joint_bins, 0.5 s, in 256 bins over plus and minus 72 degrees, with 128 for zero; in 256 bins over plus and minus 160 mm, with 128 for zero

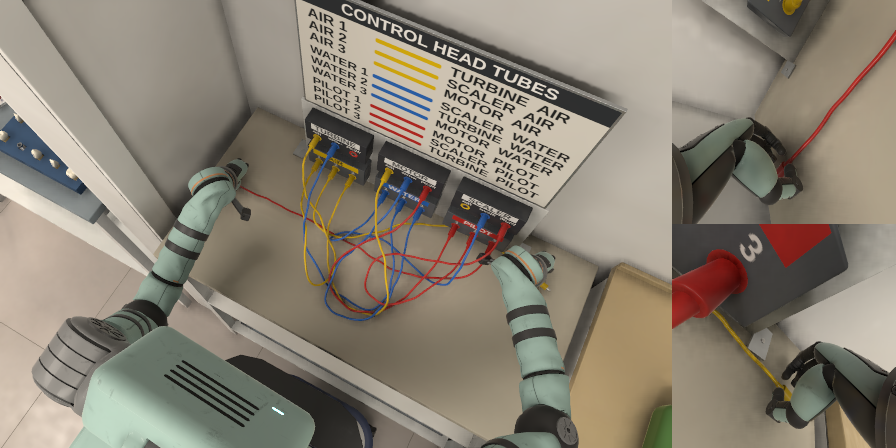R joints 49 41 -51 70 47 -86 83, 596 -325 6, -9 -23 -97, 92 -38 0, 7, tips 15 25 91, 15 53 92, 6 37 63. L joints 14 16 6 100 26 -90 28, 490 363 4, -3 25 -97, -100 -10 0, 8, tips 15 -25 91, 15 -54 92, 6 -37 62. Torso joints 318. Base. Camera 99 -122 1130, 34 19 -92, 47 -88 -1

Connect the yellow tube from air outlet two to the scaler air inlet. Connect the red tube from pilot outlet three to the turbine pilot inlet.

128 127 128 127 127 129 128 0 128 131 128 129 122 128 128 128 128 128 128 128 127 128 129 128 0 128 126 128 128 134 128 128 128 128 128 128 128 128
